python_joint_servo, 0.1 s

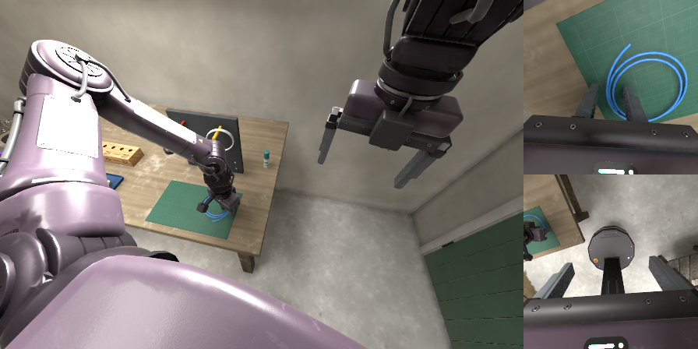R joints 145 17 -102 103 -84 52 173, 375 -22 1257, 0 0 -100, 0 -100 0, 110. L joints -66 131 23 113 -40 -2 131, 385 304 841, 0 0 -100, 22 97 0, 36. Torso joints 777. Base. Camera 125 35 1483, 57 27 -77, 43 -90 0
right.servo_j([2.537, 0.295, -1.786, 1.797, -1.462, 0.913, 3.020])
right.gripper.move(0.110)
left.servo_j([-1.146, 2.291, 0.407, 1.973, -0.700, -0.032, 2.287])
left.gripper.move(0.036)
torso.move(0.777)
base.move(0.000, 0.000, 0.000)

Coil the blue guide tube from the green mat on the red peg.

right.servo_j([2.538, 0.296, -1.787, 1.796, -1.462, 0.913, 3.018])
left.servo_j([-1.153, 2.309, 0.395, 1.966, -0.678, -0.034, 2.295])
